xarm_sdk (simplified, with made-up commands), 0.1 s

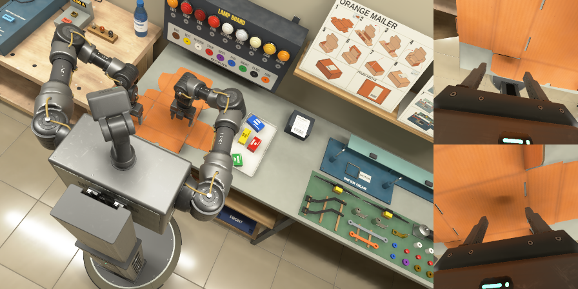R 521 3 54, 0 0 -100, 3 -100 0, 80. L 416 211 54, 0 -5 -100, 3 -100 5, 80. Base. Camera -244 -242 1369, 48 3 -88, 38 -91 18
right.set_servo_cartesian([520.8, 3.2, 54.3, -179.9, -0.1, 1.6])
right.set_gripper_position(620)
left.set_servo_cartesian([416.1, 211.3, 54.0, 177.1, 0.0, 1.7])
left.set_gripper_position(618)
base.move(0.0, 0.0, 0.0)

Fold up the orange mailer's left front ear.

right.set_servo_cartesian([517.6, 3.7, 30.6, -179.9, -0.1, 1.3])
left.set_servo_cartesian([414.1, 212.9, 33.3, 177.0, -0.2, 1.4])
